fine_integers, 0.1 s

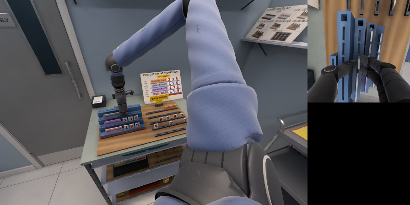R 692 -460 1002, 11 -7 -99, -83 55 -13, 1, tips 0 -12 176, 15 12 178, -15 12 178. Base. Head -51 33. Camera 111 -77 1515, 52 -65 -55, -78 -62 0
69181,-46017,100244,-14543,27094,-1753,118,0,-1209,17614,1517,1164,17761,-1517,1155,17779,0,0,0,-8974,5820

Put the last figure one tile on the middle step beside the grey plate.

69173,-46020,100251,-14540,27095,-1754,637,0,-1534,17619,1517,1505,17770,-1517,1496,17786,-2,-2,-3,-8971,5820
